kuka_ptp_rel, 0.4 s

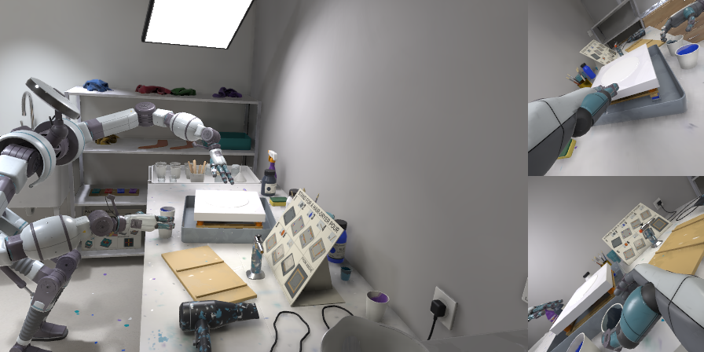R joints 23 63 8 125 64 -22 81, 685 -313 890, 40 88 -26, 91 -41 1, 77, tips 22 9 153, 30 106 154, 6 107 154. L joints -33 141 63 78 132 -45 -40, 904 160 921, 5 -4 -100, -48 87 -6, 35, tips 73 -128 92, 38 -177 119, 6 -190 126. Torso joints 274. Base. Camera 938 -1932 1560, 10 96 -27, 99 -8 8

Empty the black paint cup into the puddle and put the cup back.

R: PTP_REL {A1 4.27, A2 -4.64, A3 -5.76, A4 -1.18, A5 -5.11, A6 -1.17, A7 -0.03}
R: GRIP(76.6)
L: PTP_REL {A1 0.02, A2 -0.03, A3 -0.01, A4 0.05, A5 -0.01, A6 0.01, A7 0.02}
L: GRIP(35.5)
